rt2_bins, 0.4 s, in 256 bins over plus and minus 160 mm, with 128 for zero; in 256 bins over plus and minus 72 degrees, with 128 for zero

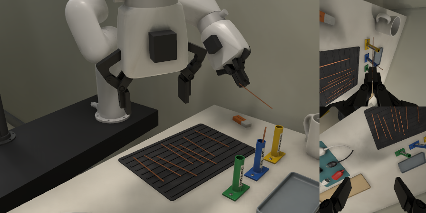R 530 -25 243, -1 7 -100, 56 83 5, 89. L 518 341 175, 67 -22 -71, 73 1 69, 1. Camera 825 -405 445, -55 73 -41, 80 60 0

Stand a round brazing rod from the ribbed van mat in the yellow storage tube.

0 128 128 128 128 128 128 0 166 123 155 80 160 173 255
